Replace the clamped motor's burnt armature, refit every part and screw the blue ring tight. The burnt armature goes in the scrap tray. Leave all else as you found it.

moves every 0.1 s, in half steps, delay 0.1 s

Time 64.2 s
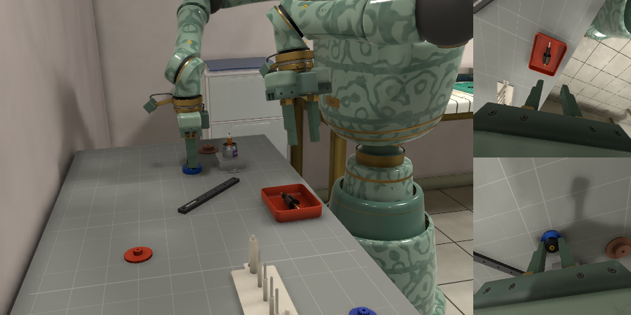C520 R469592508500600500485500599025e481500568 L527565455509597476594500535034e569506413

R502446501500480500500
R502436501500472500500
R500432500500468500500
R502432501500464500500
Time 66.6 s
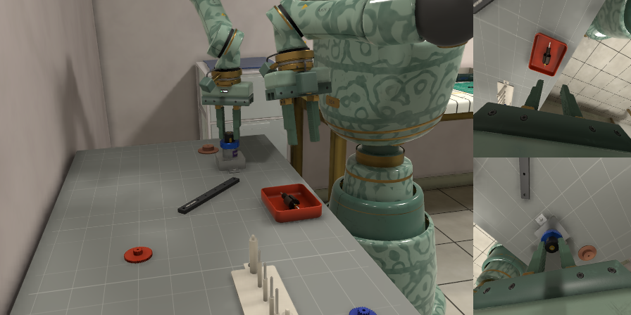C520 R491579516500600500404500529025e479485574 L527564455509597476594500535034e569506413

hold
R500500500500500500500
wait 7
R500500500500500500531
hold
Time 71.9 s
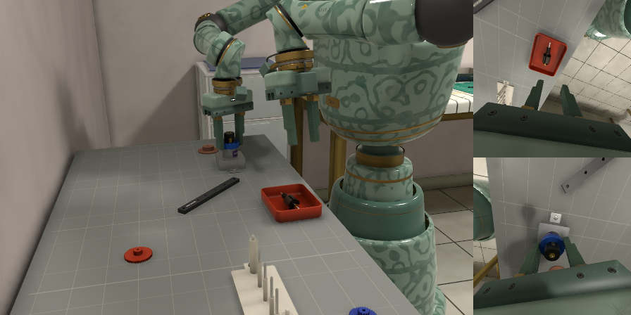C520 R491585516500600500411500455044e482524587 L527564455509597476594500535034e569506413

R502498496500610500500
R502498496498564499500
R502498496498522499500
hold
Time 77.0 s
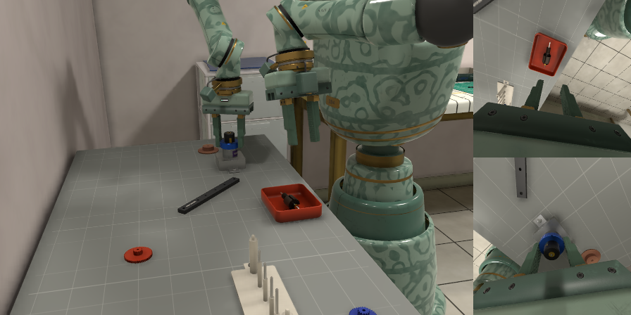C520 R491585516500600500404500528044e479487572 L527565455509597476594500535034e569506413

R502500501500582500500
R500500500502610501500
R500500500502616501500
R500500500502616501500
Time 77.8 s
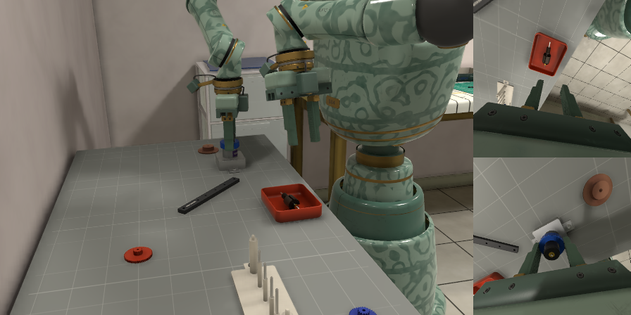C520 R492585516500600499521501598044e478492576 L527565454509597476593500535034e569506413

R498498504503618499500
R500498504503618499500
R500498504503616499500
R502498505503616499500
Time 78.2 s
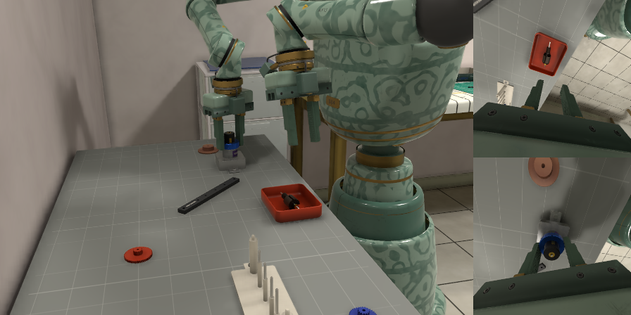C520 R491585515499600499589501546044e477497578 L527565454509597476593500535034e569506413

R502498505501616498500
R502498505502616496500e500534518
R503498506502616496500
R503498506501616498500
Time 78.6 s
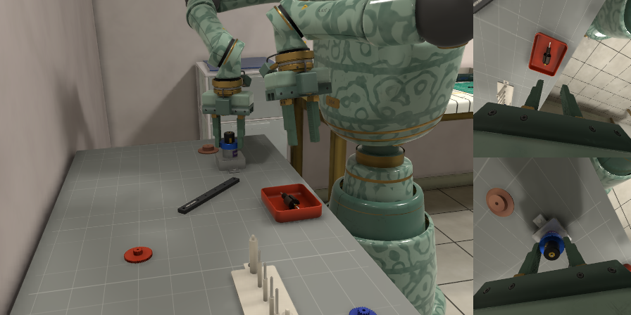C520 R491585515499600500592501461044e477503581 L527565454509597476594500535034e569506413

R504498505501616498500
R504498505499616497500
R505498503499616497500
R505498503499616497500
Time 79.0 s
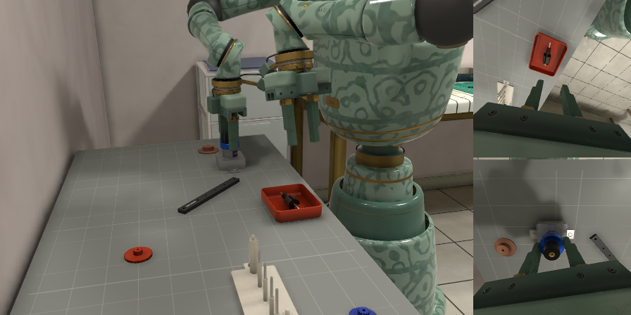C520 R491585516499600500529501404044e478510583 L527565454509597476594500535034e568506413

R505498503499616497500
R506498501499616497500
R506498501499616497500
R504498500498616499500
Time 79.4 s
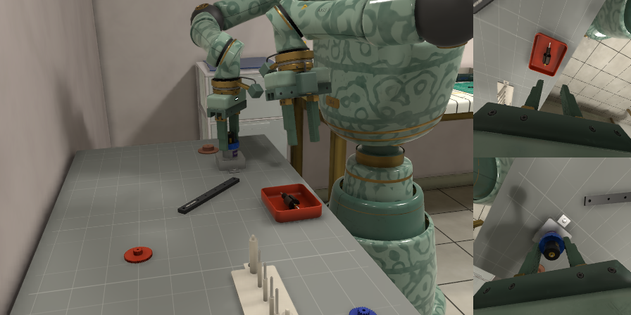C520 R491585516499600500445500417044e479517586 L527565455509597476594500535034e568506413

R504498500500614500500
R504498497501606498500
R504498497498596499500
R504498497498582499500
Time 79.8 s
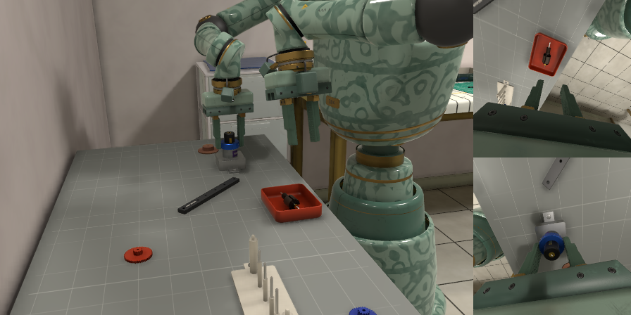C520 R491585516500600501401500485044e482525587 L527564455509597476594500535034e569506413

R502498496500568500500
R501498498500542500500
R501498498498516499500
hold
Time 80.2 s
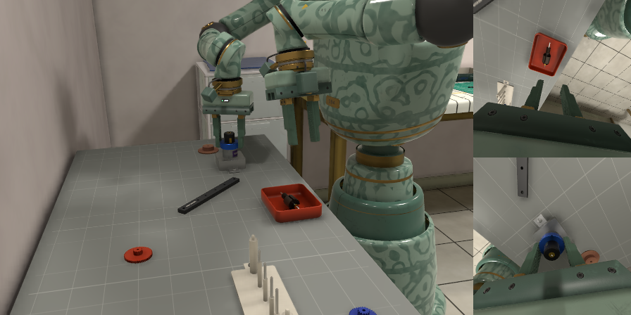C520 R491585516500600500404500527044e484529588 L527564455509597476594500535034e569506413

hold
R501496498498498499510
R501496498498498499509
R501498498
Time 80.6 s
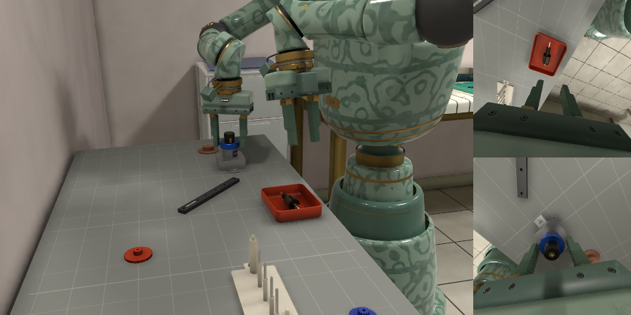C520 R491585516500600500404500527054e484530588 L527565455509597476594500535034e569506413

R503500499500500500500
R502500501500486500500
R502500501500440500500
R500500500500400500500
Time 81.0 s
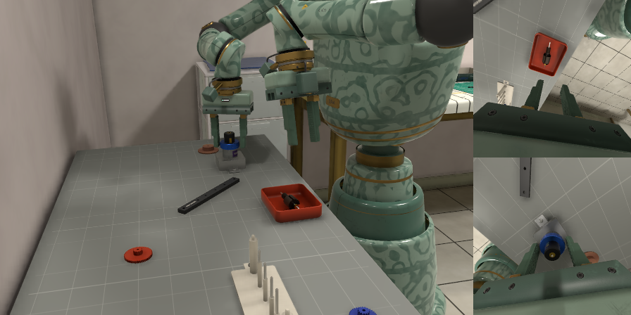C520 R491585516500600500401500517053e484529588 L527565455509597476594500535034e569506413

R500498500500386500500
R500498500500384500500
R502498501499384502500
R502498501498396499500
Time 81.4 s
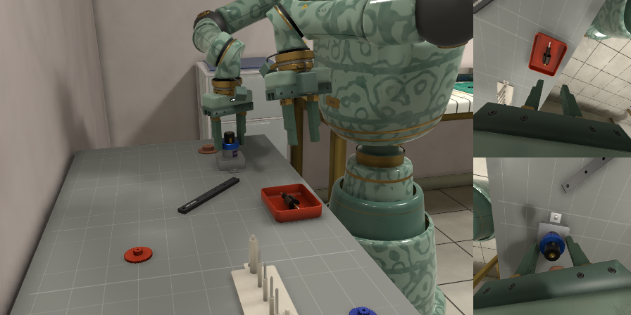C520 R491585516500600500423500437053e481522586 L527565455509597476594500535034e569506413

R502498501498432499500
R500500500500468500480
hold
R500498500
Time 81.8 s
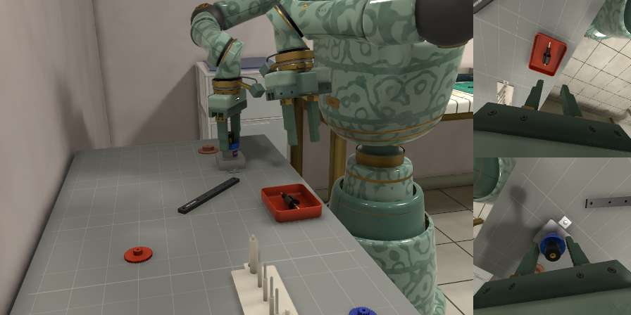C520 R491585516500600500457500410044e479517586 L527565455509597476594500535034e569506413

hold
R502498501500510500500
R502498501500542500500
R502498501500572500500
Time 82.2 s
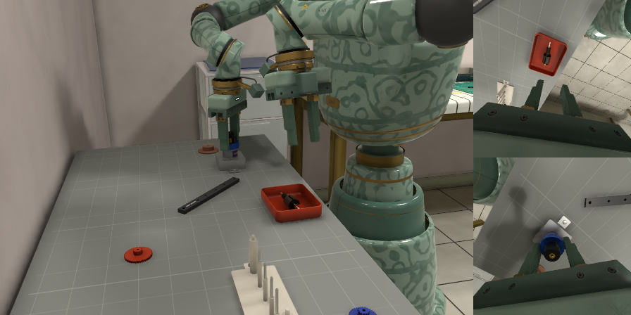C520 R491585516500600500451500413044e479517586 L527565455509597476594500535034e569506413

R502498501500584500500
R502498501500584500500
R502498501500574500500
R502498501500558500500
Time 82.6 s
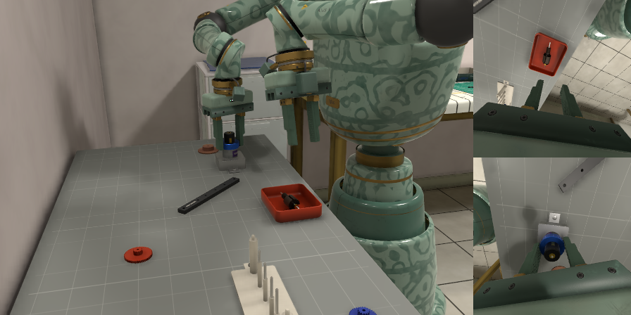C520 R491585516500600500410500456044e481523587 L527565455509597476594500535034e569506413

R502498501500532500500
hold
hold
R502498501500502500518
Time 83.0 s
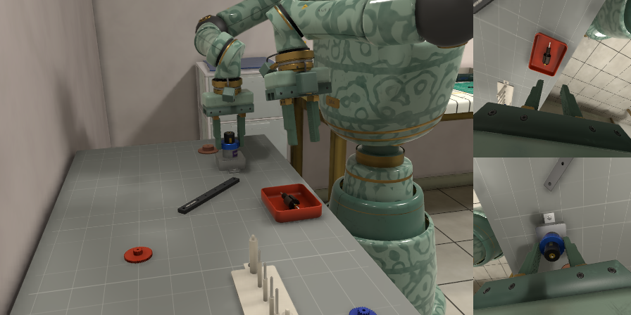C520 R491585516500600500403500474044e482525587 L527565455509597476594500535034e569506413

hold
hold
hold
R499496502
R499484502500498500500
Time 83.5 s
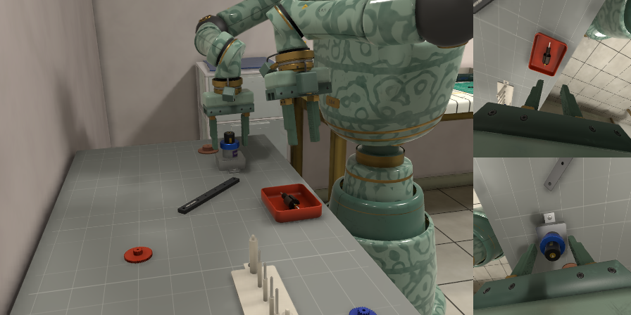C520 R491585516500600500403500475062e482525587 L527565455509597476594500535034e569506413

R502468501500492500500
R502454501500480500500
R500444500500472500500
R500440500500468500500
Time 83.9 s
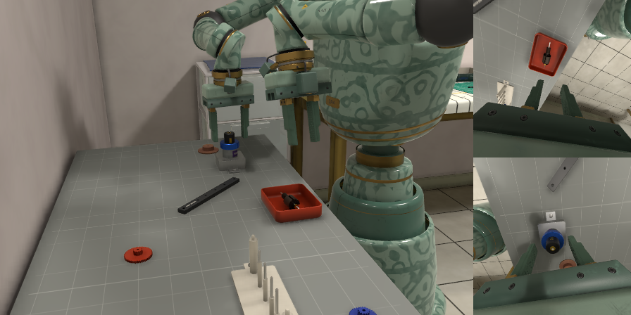C520 R491579516500600500405500468062e480521587 L527565455509597476594500535034e569506413

R500440500500466500500
R501442503500468500500
R502448501500472500500
R500462500502478501500
